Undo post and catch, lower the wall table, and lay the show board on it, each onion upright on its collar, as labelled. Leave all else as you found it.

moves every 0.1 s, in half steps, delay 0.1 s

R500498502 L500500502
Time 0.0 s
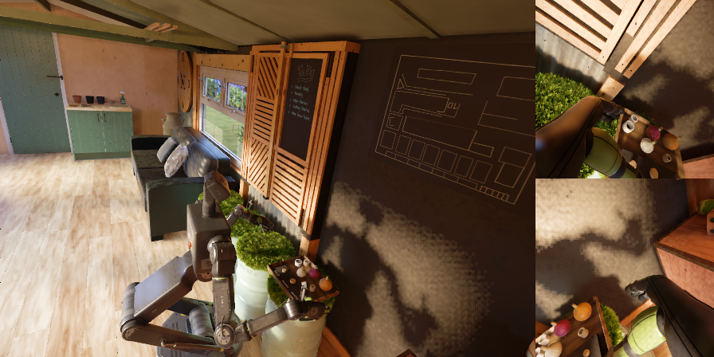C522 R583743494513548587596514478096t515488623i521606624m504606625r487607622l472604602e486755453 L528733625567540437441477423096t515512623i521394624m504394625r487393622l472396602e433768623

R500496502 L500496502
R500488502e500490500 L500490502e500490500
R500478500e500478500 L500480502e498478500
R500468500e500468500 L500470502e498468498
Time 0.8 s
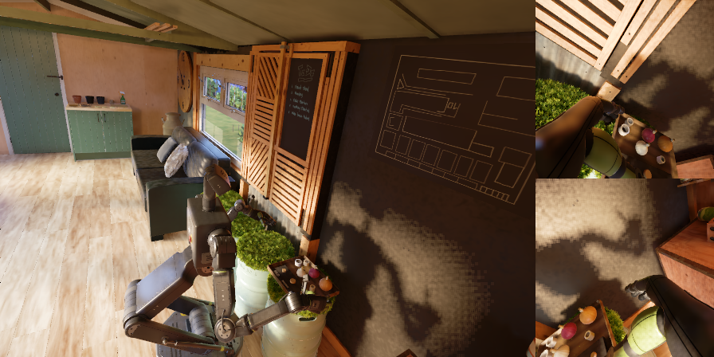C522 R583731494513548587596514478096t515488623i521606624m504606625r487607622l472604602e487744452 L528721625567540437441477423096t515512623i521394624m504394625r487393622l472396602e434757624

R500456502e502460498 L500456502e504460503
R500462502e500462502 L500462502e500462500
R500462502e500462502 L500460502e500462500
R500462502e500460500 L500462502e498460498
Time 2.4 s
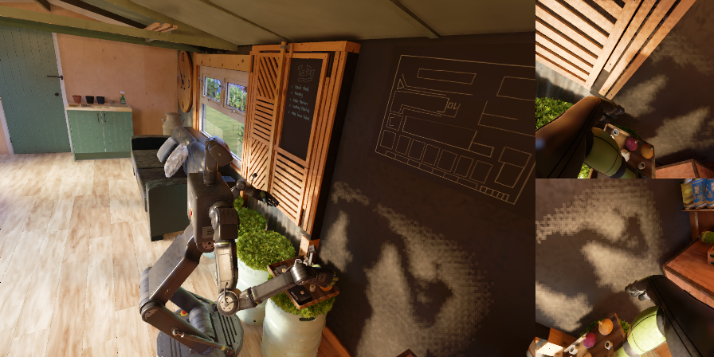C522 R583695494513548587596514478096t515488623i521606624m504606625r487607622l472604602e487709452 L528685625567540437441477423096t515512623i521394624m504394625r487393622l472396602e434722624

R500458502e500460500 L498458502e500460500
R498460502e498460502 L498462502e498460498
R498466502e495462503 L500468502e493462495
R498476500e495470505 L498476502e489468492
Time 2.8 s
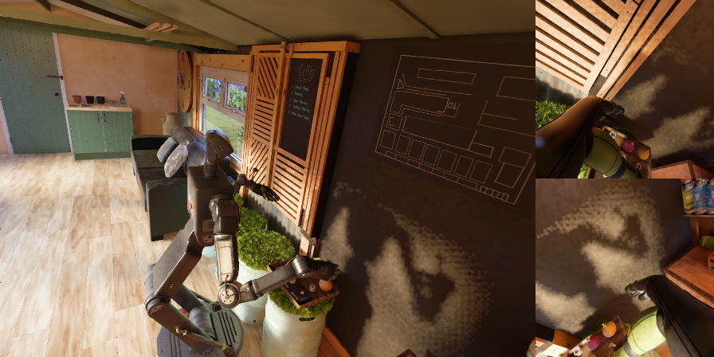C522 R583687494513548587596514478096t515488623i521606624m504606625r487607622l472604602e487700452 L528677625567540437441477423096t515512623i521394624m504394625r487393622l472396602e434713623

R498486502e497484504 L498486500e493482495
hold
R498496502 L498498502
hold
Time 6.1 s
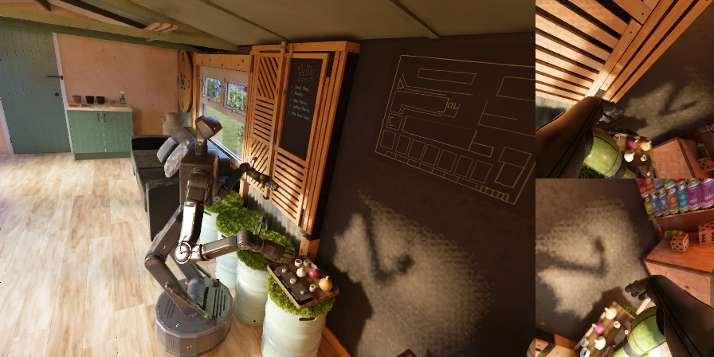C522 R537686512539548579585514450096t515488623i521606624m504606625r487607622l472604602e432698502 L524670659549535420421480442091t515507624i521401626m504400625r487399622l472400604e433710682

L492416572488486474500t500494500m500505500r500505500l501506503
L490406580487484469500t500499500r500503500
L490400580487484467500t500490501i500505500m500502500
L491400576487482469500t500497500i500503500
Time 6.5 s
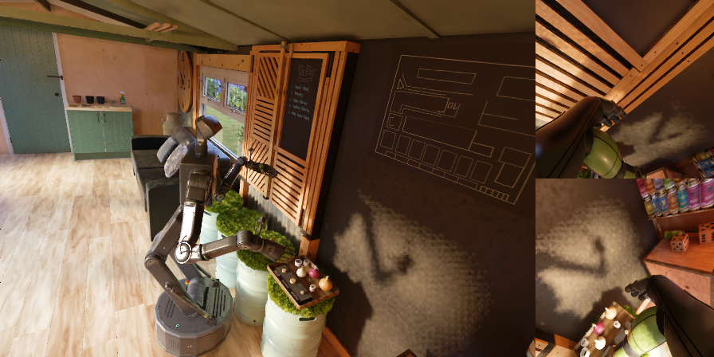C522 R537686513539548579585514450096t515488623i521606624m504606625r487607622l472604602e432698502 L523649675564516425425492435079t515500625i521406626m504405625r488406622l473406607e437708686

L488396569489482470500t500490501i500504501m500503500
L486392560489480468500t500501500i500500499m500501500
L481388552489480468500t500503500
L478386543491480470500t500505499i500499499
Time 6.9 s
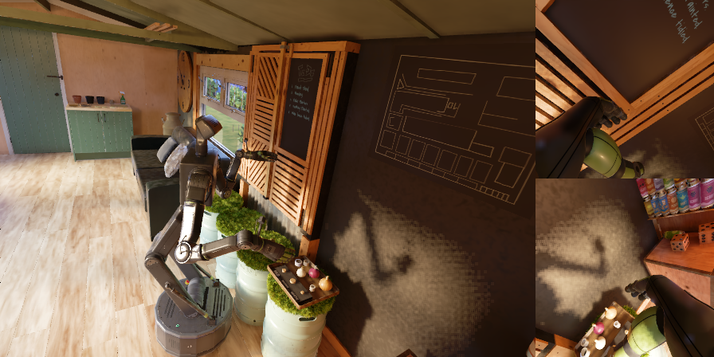C522 R537686513539548579585514450096t515488623i521606624m504606625r487607622l472604602e432698502 L521625689575493434434503425072t515496625i521409625m504408625r488407622l473406607e448704690

L475386538491478472500
L473388540490476474500
L470400548490470478500
L468412555487464483500
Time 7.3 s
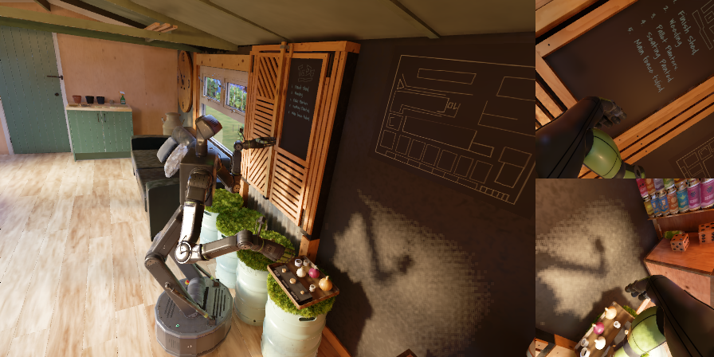C522 R537686513539548579585514450096t515488623i521606624m504606625r487607622l472604602e432698502 L515600699583474451451508413076t515499624i521408625m504408625r488407622l473406607e462693696

L468430568483460491500
L466446577482456499500
L463468587483454505500
L459488595488454510500
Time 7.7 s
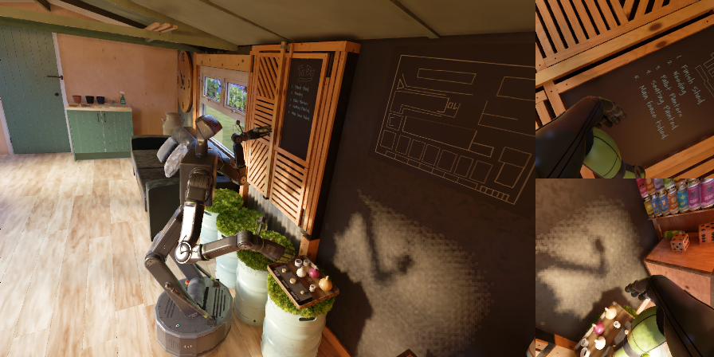C522 R537686513539548579585514450096t515488623i521606624m504606625r487607622l472604602e432698502 L508588717593468484482497402076t515499624i521408625m504408625r488407622l473406607e470680704

L454510602493454517500
L452526605498454522500e454494545
L451534607500454524500e444506541
L451536607500454524500e446510531
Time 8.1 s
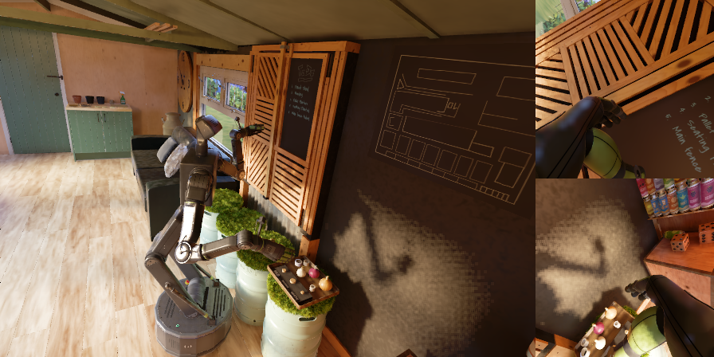C522 R537686513539548579585514450096t515488623i521606624m504606625r487607622l472604602e432698502 L498594741597483518517494402076t515499624i521408625m504408625r488407622l473406607e461678714

L453536606500456524500e449510524
L457532596500460522500e454510519
L467524572499470516500
L480514545500480510500
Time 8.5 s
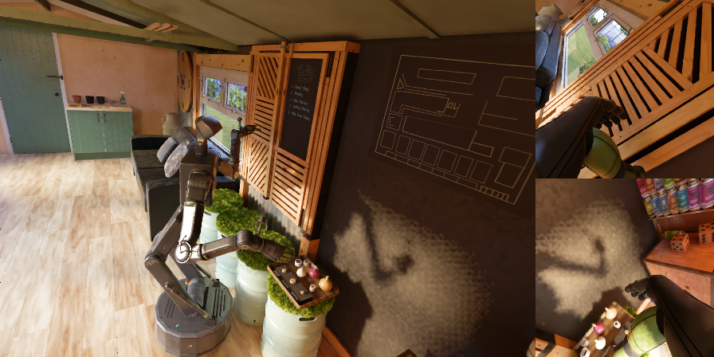C522 R537685513539548579585514450096t515488623i521606624m504606625r487607622l472604602e432698502 L489601762589498545545499411076t515499624i521408625m504408625r488407622l473406607e452680718

L490506521501490506500
hold
hold
hold
hold
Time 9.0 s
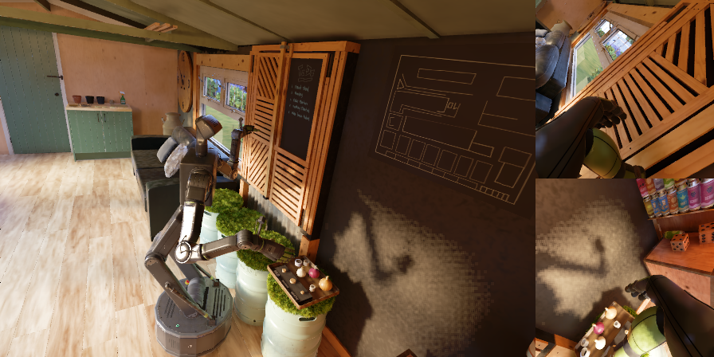C522 R537686513539548579585514450096t515488623i521606624m504606625r487607622l472604602e432698502 L488603765587500549549501413076t515499624i521408625m504408625r488407622l473406607e451680718

hold
L496496497
hold
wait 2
L505498505
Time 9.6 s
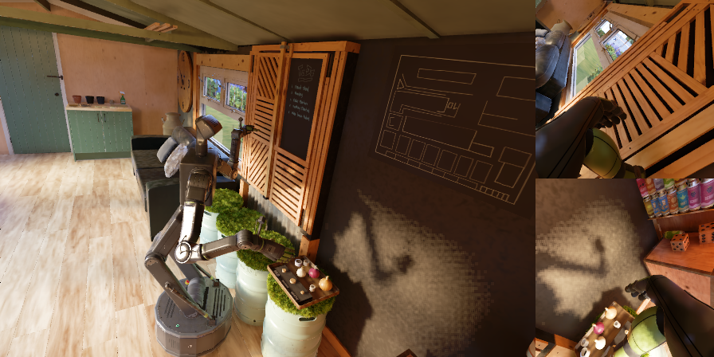C522 R537686513539548579585514450096t515488623i521606624m504606625r487607622l472604602e432698502 L488602765587500549549501413076t515499624i521408625m504408625r488407622l473406607e451680718

L514500511t500494500i500507500m500505500r500505500l500504502
L530500517
L544500526t500494500m500505500r500505500e508494501
L557502534498498500500t500496500i500502500m500501500r500504500l500503501e510490502
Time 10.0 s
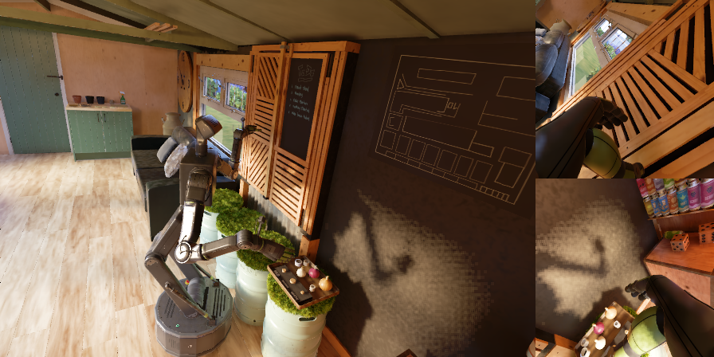C522 R537686513539548579585514450096t515488623i521606624m504606625r487607622l472604602e432698502 L494602769587500549549501413065t515493624i521414625m504413625r488412622l473410609e452679718

L564502541t500489500i500506500m500503500e516488501
L568500542t500499500i500500501m500502500e520486499
L566502540i500499500e520484499
L557500534i500497500e518484501
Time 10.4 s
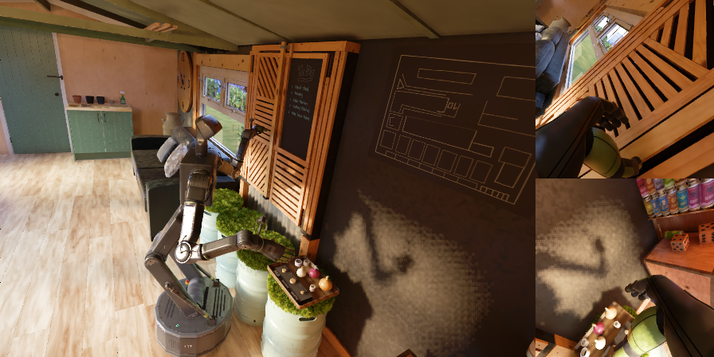C522 R537685513539548579585514450096t515488623i521606624m504606625r487607622l472604602e432698503 L509603778587501550550500413059t515489624i521416626m504415625r488414622l473412609e456676718

L550498527e518484501
L541496523t500501500
L535498520500500498500
L531498518
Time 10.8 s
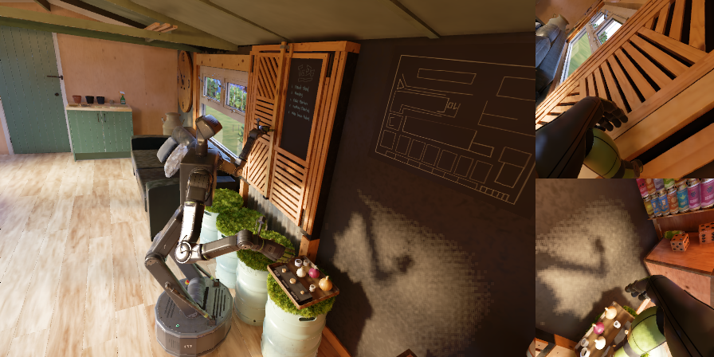C522 R537686513539548579585514450096t515488623i521606624m504606625r487607622l472604602e432698502 L519603784587500550550500413061t515491624i521415625m504415625r488414622l473412609e460672718

L528498515
L520498512
L511498506
L506498503
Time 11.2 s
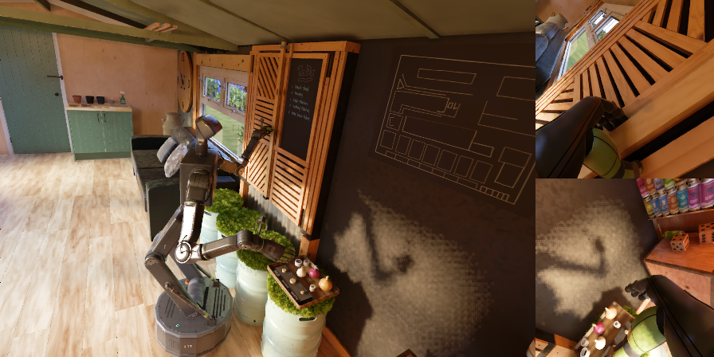C522 R536685513539548579585514450096t515488623i521606624m504606625r487607622l472604602e432698502 L524603787587500550550499413061t514492624i521415625m504415625r488414622l473412610e463670718

Lm500499500
hold
Lt502494500i500505500m500505500r500505500l500503500
Lt501494500
Lm500505500r500505500l500503500
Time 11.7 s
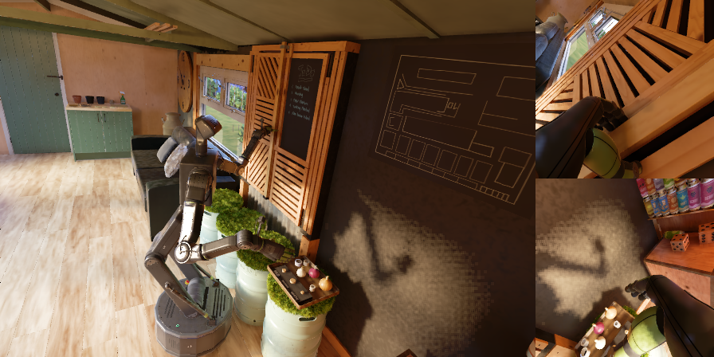C522 R536685513539548579585514450096t515488623i521606624m504606625r487607622l472604602e432698502 L524603787587500550550499413059t514491624i521416625m504418625r488417622l473414610e463670718

Lt501495500i500505500m500505500r500505500l500503499
Lt501495500i500505500m500505500r500505500l500503500
Lt501495500i500505500m500505500r500505500l500503500
Li500505500m500505500r500505500l500505500
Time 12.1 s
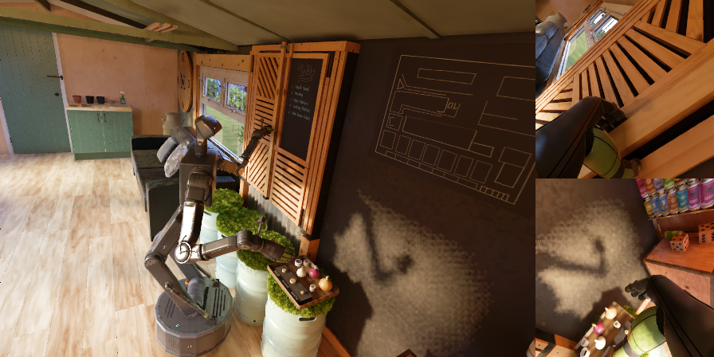C522 R536686513539548579585514450096t515488623i521606624m504606625r487607622l472604602e432698502 L524603786587500549549500413050t514488624i521422625m504424625r488423622l473418609e463670718

Lt501495500i500505500m500505500r500505500l500504500
Lt501494500i500505500m500499500r500505500l500504500
Lt501498500i501500500m500501500r500501500l500506500
Lt502481498i500507499m500505499r500502499l500507500
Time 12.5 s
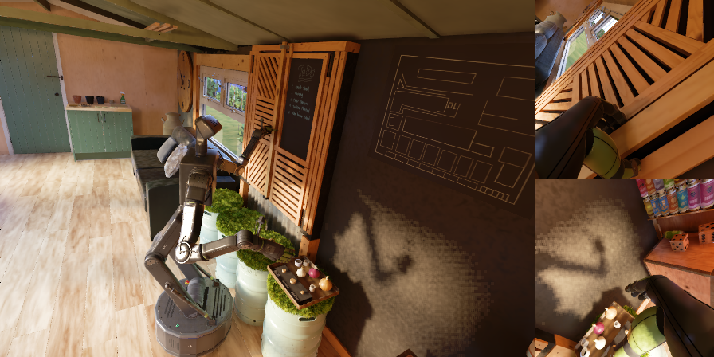C522 R536685513539548579585514450096t515488623i521606624m504606625r487607622l472604602e432698502 L524603787587500549549500413046t514488624i521427625m504426626r488428622l473423609e463670718

Lt504465492i500516496m500510497r500505499
Lt505453484i499524493m500513496r500506499l500503500
Lt504461485m500513496r500506499
Lt504459483i499526491m500516495r500506499l500503500
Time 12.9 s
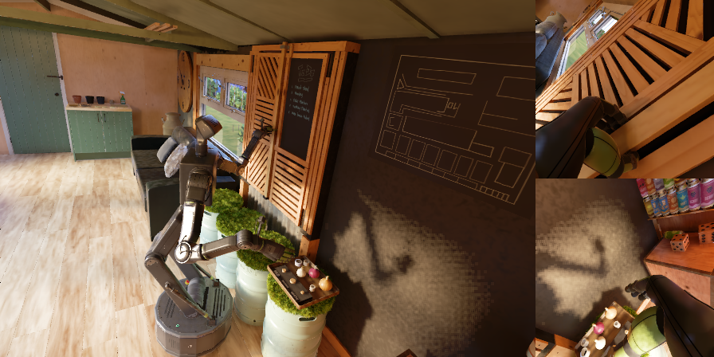C522 R537686513539548579585514450096t515488623i521606624m504606625r487607622l472604602e432698502 L524603787587500550550500413034t515478623i521429625m504429625r487429621l473429609e463670718

hold
Li499526492
Li499525492m501515495r501506498l500503499
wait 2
L500496500
L500490500
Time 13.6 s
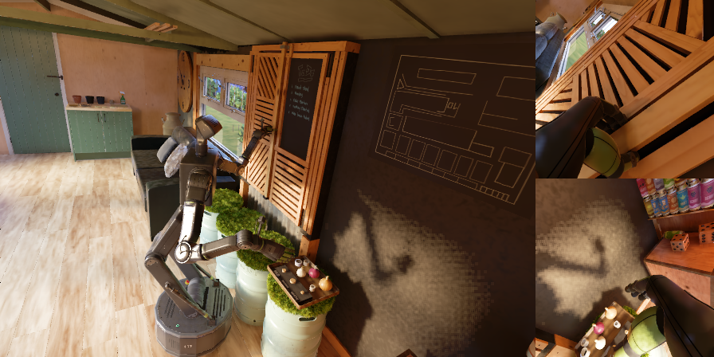C522 R537686513539548579585514450096t515488623i521606624m504606625r487607622l472604602e432698502 L524603787587500550550500413033t515479624i522430625m504430625r488430621l472430609e463670718

L500480500
L498468498
L495460495e506472511
L491458492500500500500
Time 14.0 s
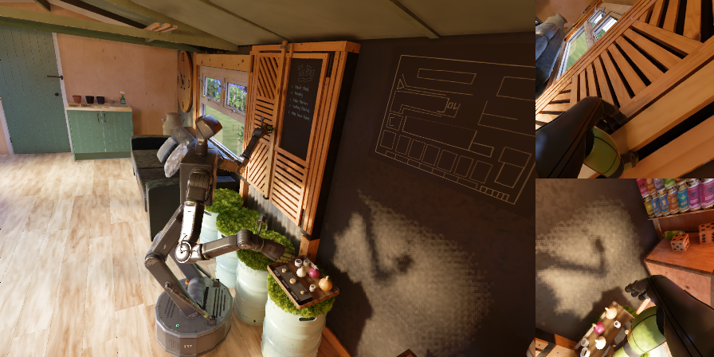C522 R537685513539548579585514450096t515488623i521606624m504606625r487607622l472604602e432698502 L525599788587501550550499413033t514479624i521430625m504430625r488430621l472430609e464667719

L482470487500500502500t505458482r500505499l502503500
L470486483497500504500
L470504485497498504500
L477522490
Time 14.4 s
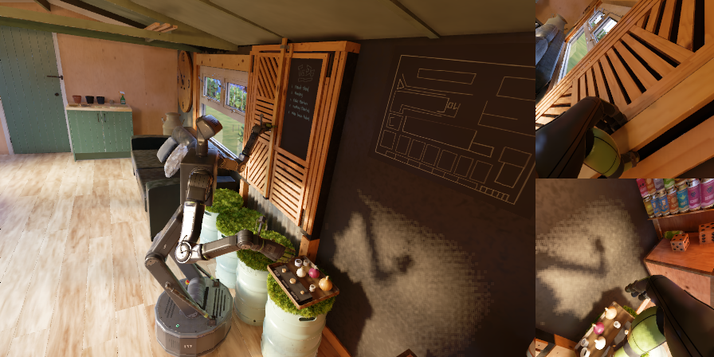C522 R537685513539548579585514450096t515488623i521606624m504606625r487607622l472604602e432698502 L520598784587504550550499413033t515479624i521430625m504430625r487430621l473431609e464666720

L487540494500500502500
L492550497l500501500
L494554497e476544486
L493552495e474544485
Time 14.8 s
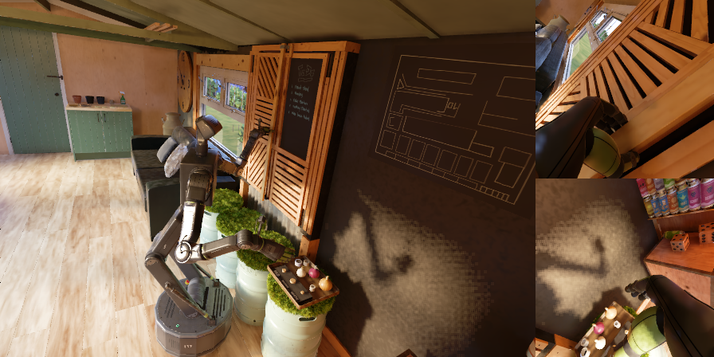C522 R537685513539548579585514450096t515488623i521606624m504606625r487607622l472604602e432698502 L519608784587505550550500413033t515479624i521430625m504430625r487430621l473431609e459675718

L483548491e474544483
L470544483500500498500e471546481
L448530471501500496500e463546481
L431524462503500496500
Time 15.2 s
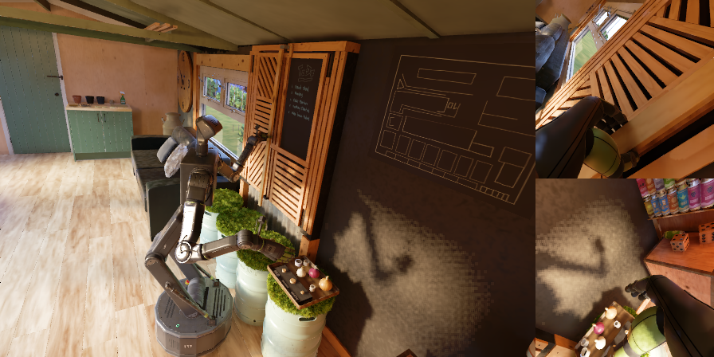C522 R537686513539548579585514450096t515488623i521606624m504606625r487607622l472604602e432698503 L513619781587503550550500413033t515479624i521430625m504430625r487430621l473431609e452685714

L428526461506502501500
L435534466511504506500
L448546475518508511500
L457556480524510516500e401548465
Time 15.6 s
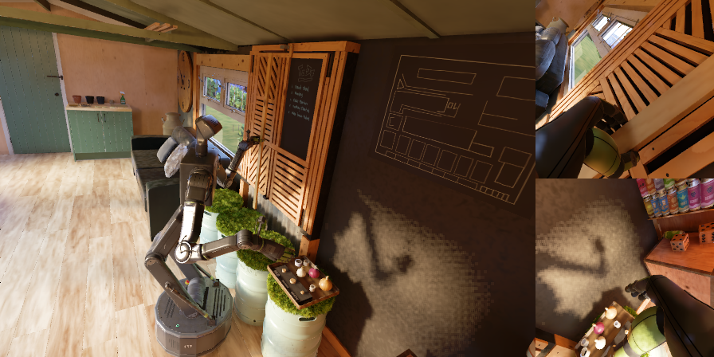C522 R537686513539548579585514450096t515488623i521606624m504606625r487607622l472604602e432698502 L500627773588502547546509412033t516478624i521430625m504430625r487431621l473431609e438697707

L460560485527512519500t502458482r501505499l500501500e386540464
L464562488531514522500e383530462
L466566488530514523500e383518462
L466566488530514523500
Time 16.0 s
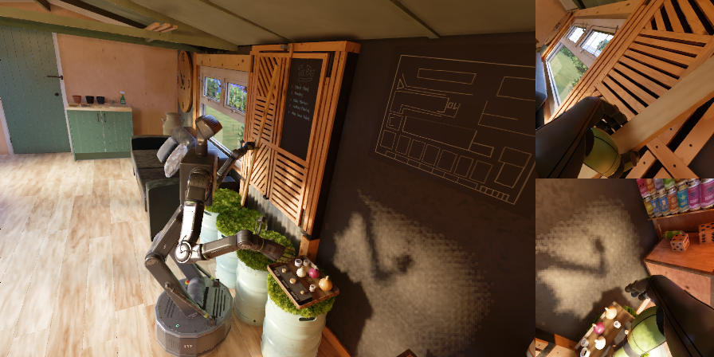C522 R537685513539548579585514450096t515488623i521606624m504606625r487607622l472604602e432698503 L493642770592507539534535413033t515479624i521430625m504430625r488430621l473431609e413703699

L468568488530514523500
L471570489528516525500
L473572489526516527500
L475576492526514527500
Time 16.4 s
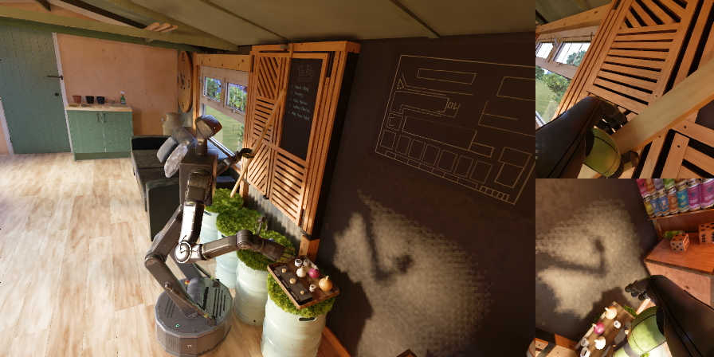C522 R536685513539548579585514450096t515488623i521606624m504606625r487607622l472604602e432698502 L486659768593518531515558420033t515479624i521430625m504430625r488430621l473431609e391700692

L477580494524514528500
L479582494521514532500
L481582495521514534500
L480584497521514532500
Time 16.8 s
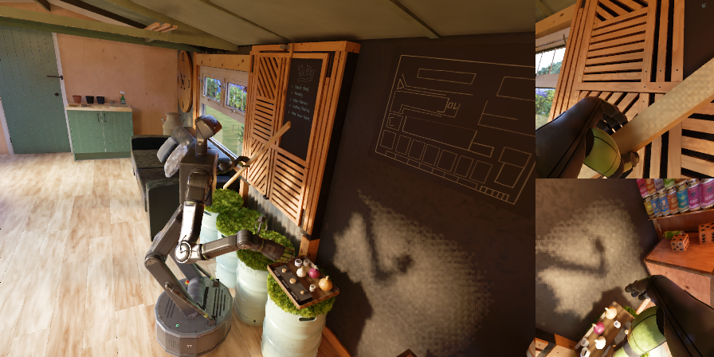C522 R536685513539548579585514450096t515488623i521606624m504606625r487607622l472604602e432698502 L481678767590535526492572431033t515479624i521431625m504431625r488431621l473431609e377692691

L481584495521514532500
L481584495519514534500
L483584495516514535500
L484584497512512535500
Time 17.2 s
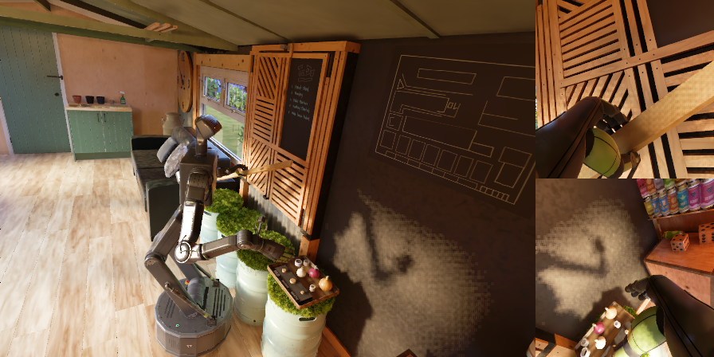C522 R536685513539548579585514450096t515488623i521606624m504606625r487607622l472604602e432698502 L477699766581553523467576444033t515479624i521431625m504431625r488431621l473431609e372685694

L486586500508510536500
L488586500505508539500
L488586498501508541500
L488588498499506540500
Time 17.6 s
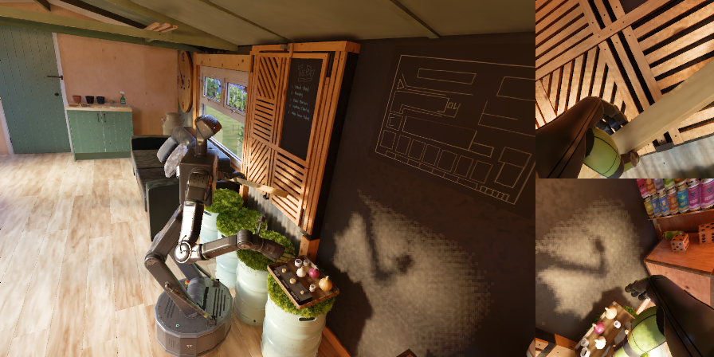C522 R536685513539548579585514450096t515488623i521606624m504606625r487607622l472604602e432698503 L474719766564574521442565450033t515479624i521431625m504431625r488431621l473431609e370678701

L490588500499506540500
L492588501499506540500
L494588499495504540500
L496590499491504539500
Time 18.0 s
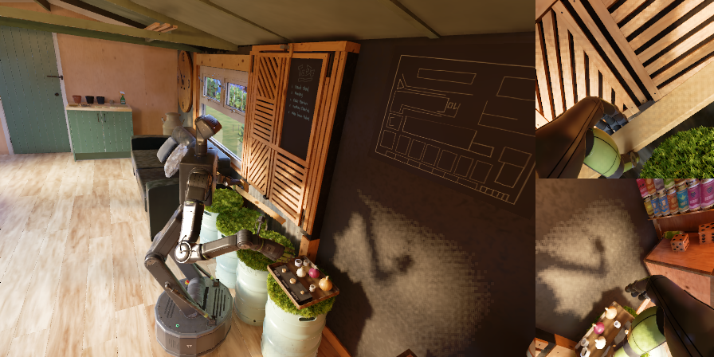C522 R536685513539548579585514450096t515488623i521606624m504606625r487607622l472604602e432698503 L471741766540590518424543452033t515479624i521431625m504431625r488431621l473431609e376672712

L500592498487504538500
L500592498486502536500
L502578498487502530500
L502564498485502526500
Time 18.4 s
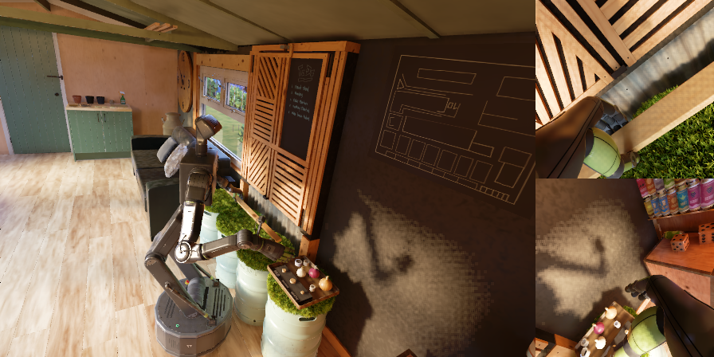C522 R536685513539548579585514450096t515488623i521606624m504606625r487607622l472604602e432698502 L470761766515598508414517451033t515479624i521431625m504431625r488431621l473431609e391668725

L503558496486500522500
L500560498491500519500
L501564496491500515500
L500558498494500509500
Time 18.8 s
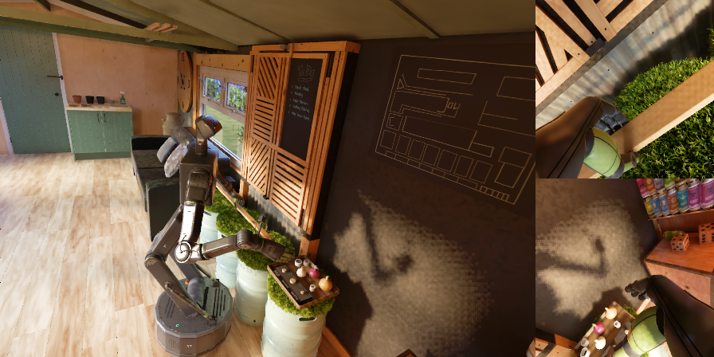C522 R536685513539548579585514450096t515488623i521606624m504606625r487607622l472604602e432698502 L470776767501600500413501450033t515479624i521431625m504431625r488431621l473431609e408670730

L503550496
L501536494
L501520494
L500506498
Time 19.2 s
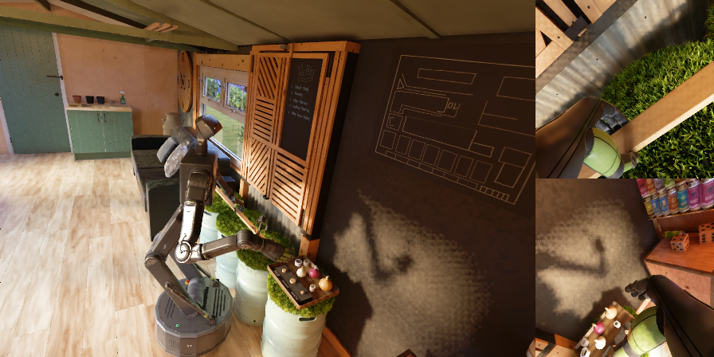C522 R537685513539548579585514450096t515488623i521606624m504606625r487607622l472604602e432698502 L470785766500600499413499450033t515479624i521431625m504431625r488431621l473431609e413677726

hold
hold
hold
hold
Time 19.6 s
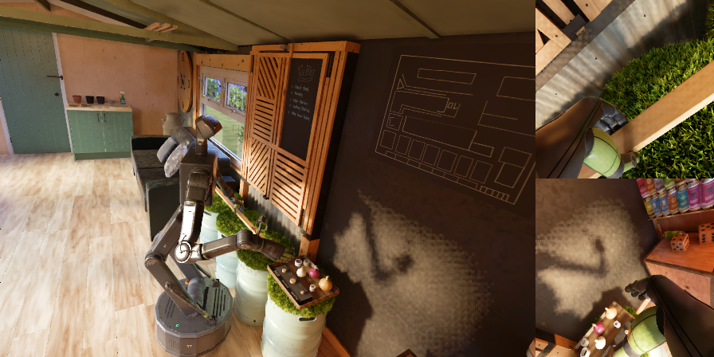C522 R536685513539548579585514450096t515488623i521606624m504606625r487607622l472604602e432698503 L470785766500600499413499450033t515479624i521431625m504431625r488431621l473431609e414678726

hold
hold
hold
L500494498
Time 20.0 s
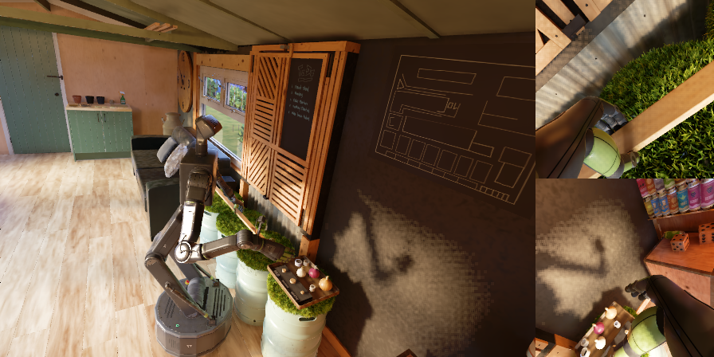C522 R536685513539548579585514450096t515488623i521606624m504606625r487607622l472604602e432698503 L470785766500600499413499450033t515479624i521431625m504431625r488431621l473431609e414678726

hold
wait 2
L500496498
hold
L500498500t502457481r500505499l499501500
